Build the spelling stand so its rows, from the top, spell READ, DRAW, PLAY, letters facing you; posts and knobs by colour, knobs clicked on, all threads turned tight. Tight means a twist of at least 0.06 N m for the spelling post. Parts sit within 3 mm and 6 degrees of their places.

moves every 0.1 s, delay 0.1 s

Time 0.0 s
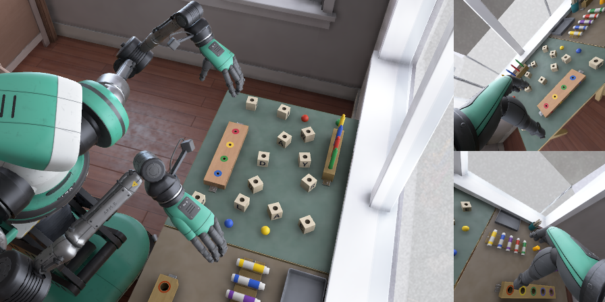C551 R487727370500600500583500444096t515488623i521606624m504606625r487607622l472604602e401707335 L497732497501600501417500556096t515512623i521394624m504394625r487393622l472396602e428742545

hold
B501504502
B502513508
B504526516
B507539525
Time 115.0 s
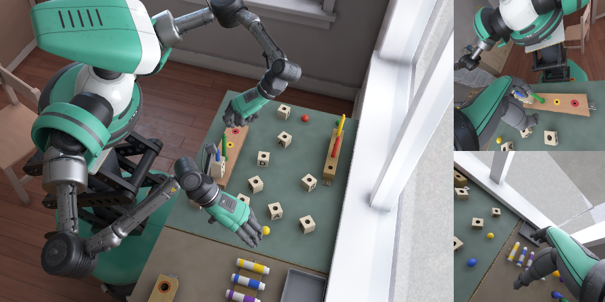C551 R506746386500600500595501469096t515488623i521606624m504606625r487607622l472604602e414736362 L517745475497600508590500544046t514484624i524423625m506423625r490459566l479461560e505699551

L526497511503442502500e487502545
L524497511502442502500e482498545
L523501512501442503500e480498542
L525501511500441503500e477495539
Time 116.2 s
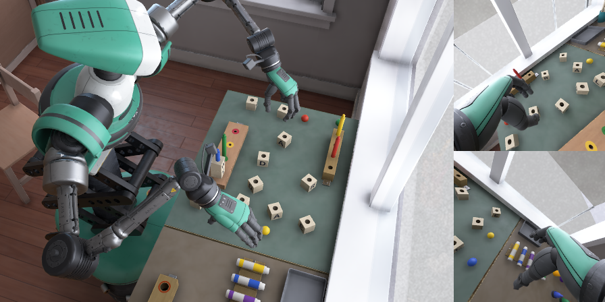C551 R506746386500600500595500469096t515488623i521606624m504606625r487607622l472604602e414736362 L543750486491597477407500536046t515484624i524423625m506423625r490459566l479461560e489701584

L514524507498443500500
L512529505498442499500
L509532504498444498500
L506532503499452498500e524497456
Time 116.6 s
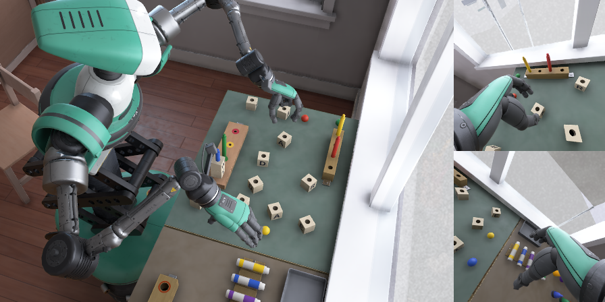C551 R506746386500600500595500469096t515488623i521606624m504606625r487607622l472604602e414736362 L549761488510596473408499460046t515484624i524423625m506423625r490459566l479461560e497701572

L503529502500462498500e520500459
L501522501500474498500
L499515500500484499500
L499508500500492499500
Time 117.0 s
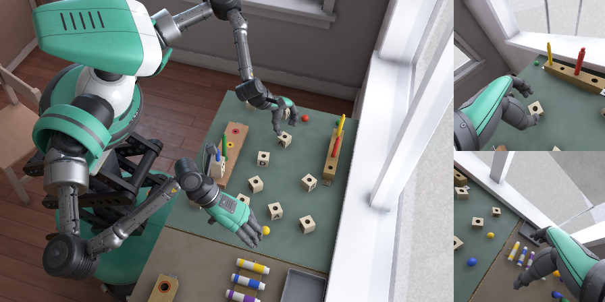C551 R506746385500600500595500469096t515488623i521606624m504606625r487607622l472604602e414736362 L551770489523595478432499427046t515484624i524423625m506423625r490459566l479461560e503702560

hold
hold
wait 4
L500499501
hold
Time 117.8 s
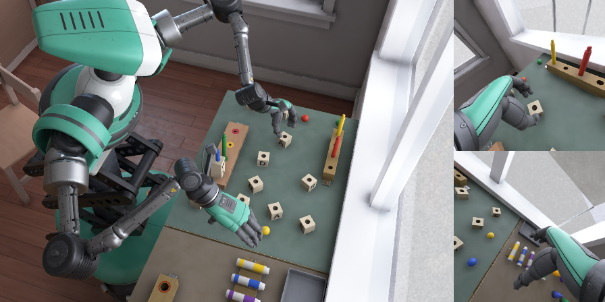C551 R506746386500600500595500469096t515488623i521606624m504606625r487607622l472604602e414736362 L551771489524595479433500425046t515484624i524423625m506423625r490459566l479461560e504703559

hold
L500500500
hold
L500503500
L500509500
L500515501
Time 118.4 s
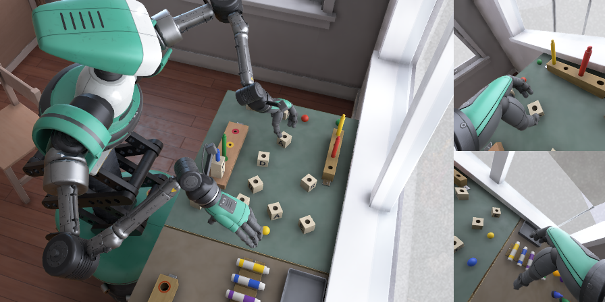C551 R506746386500600500595500469096t515488623i521606624m504606625r487607622l472604602e414736362 L551771489524595479433500425046t515484624i524423625m506423625r490459566l479461560e504703559

L500519501500499500500
L500519501
L500514500e502502495
L500509500t500495500i500504500m500504500e501500497
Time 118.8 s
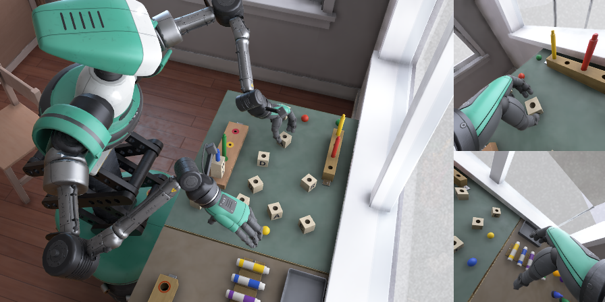C551 R506746386500600500595500469096t515488623i521606624m504606625r487607622l472604602e414736362 L551778489523595479434500425046t515484624i524423625m506423625r490459566l479461560e505706558

L500504500i500505500m500505500
Li500505500
Lt500497500i500505500m500505500
Lt500497500i500505500m500505500
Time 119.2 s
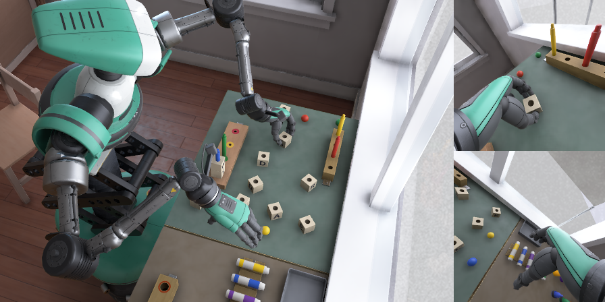C551 R506746385500600500595500469096t515488623i521606624m504606625r487607622l472604602e414736362 L551781489524595479434500425037t515479624i524428625m506427625r490459566l479461560e505706557

Li500505500m500505500
Lt500502500i500505500m500505500
L500500500t501498500i500501500m500501500
Lt501491499i500502499m500502499r500500498l500500498
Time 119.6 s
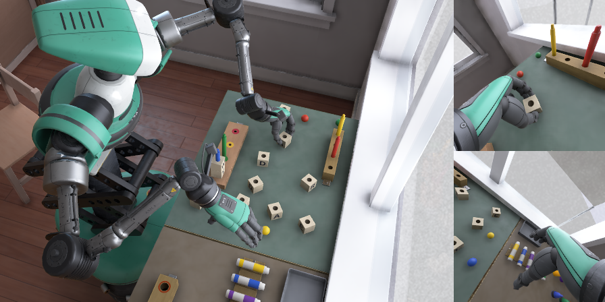C551 R506746386500600500595500469096t515488623i521606624m504606625r487607622l472604602e414736362 L551781489524595479434500425033t515480624i524433626m506433625r490459566l479461560e505706557

Lt501484497i499503498m500503498r500500497l500500497
Lt501485497i499505499m500505498l501500497
Lt501486497i499508499m500507498r500500497l501500497
L499493500500501500500r500500497
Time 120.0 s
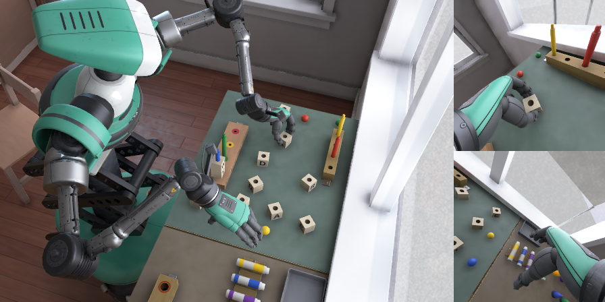C551 R506746386500600500595500469096t515488623i521606624m504606625r487607622l472604602e414736362 L551781489524595479434500425030t515476624i524431625m506431625r491459564l479461557e505706557

L499483500500503500500i499508498l500500498
L499467500500508500500r499500497l500500498
L497454499500514500500e487483519
L492445497500520500500r500500497l500499498e483482526
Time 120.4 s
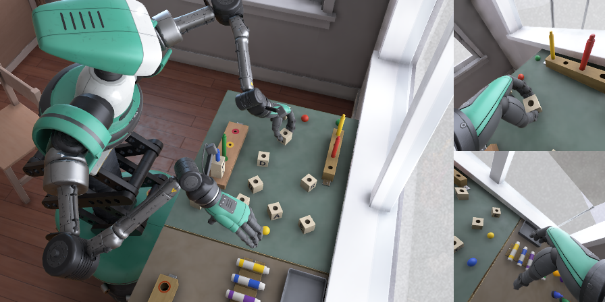C551 R506746385500600500595500469096t515488623i521606624m504606625r487607622l472604602e414736362 L551772489522595478429500430030t515476624i524432625m507432625r490460560l479461554e502702562

L487444495500524500500e481484527
L479447491500527500500e480487528
L472453488501530500500r500499498l500499499e481490525
L463463484501531500500
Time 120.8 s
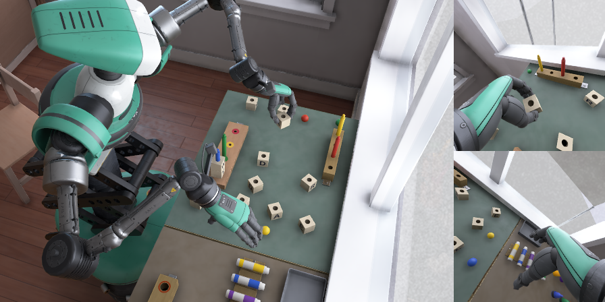C551 R506746386500600500595500469096t515488623i521606624m504606625r487607622l472604602e414736362 L544751486513595472409500458030t515476624i524432625m507432625r490460558l479460552e495697573

L458473481500530500500
L457486481500527501500r499499499l500499499
L460494482500524501500
L457499481500523501500
